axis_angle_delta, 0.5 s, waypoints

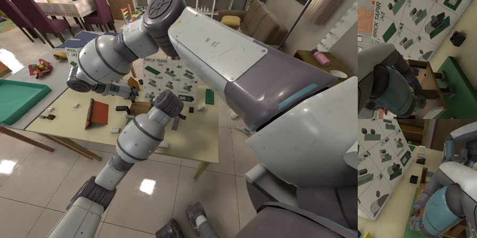R 783 -49 136, 33 -26 -91, -63 -77 -1, 1, tips 22 41 153, 24 70 155, 9 56 78. L 635 -117 137, 35 52 -78, -86 51 -4, 0, tips 23 -43 153, 25 -72 155, 9 -56 78. Base. Head -30 55. Camera 187 -36 650, 50 -29 -82, -50 -87 0

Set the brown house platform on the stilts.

right position: 0.0 0.0 -0.3; rotation: -0.01 0.06 1.00 0.4; gripper: 0.0; thumb: 0.1 1.7 -0.5; index: 0.2 -1.4 -0.5; middle: 0.0 0.0 0.0
left position: 0.0 0.0 -0.4; rotation: 0.02 0.74 0.67 0.1; gripper: 0.0; thumb: 0.2 -1.6 -0.5; index: 0.1 1.4 -0.5; middle: 0.0 0.0 0.0
base: 0.0 0.0 0.0
